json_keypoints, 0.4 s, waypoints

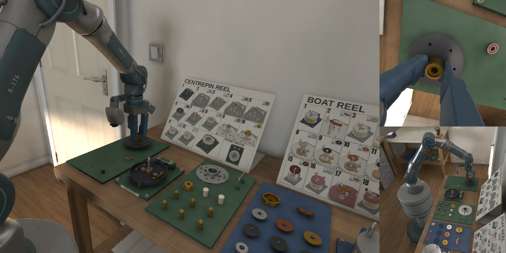R 457 -350 48, 0 1 -100, -59 81 0, 29. Base. Camera -368 -244 431, 86 -35 -37, -35 -93 7
{"arm": {"points": [457.1, -351.1, 168.0, 471.4, -370.3, 47.8, 442.7, -330.5, 48.1]}, "base": [0.0, 0.0, 0.000]}

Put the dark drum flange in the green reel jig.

{"arm": {"points": [322.3, -350.7, 226.4, 334.9, -367.8, 106.3, 309.6, -332.6, 106.5]}, "base": [0.0, 0.1, 0.000]}
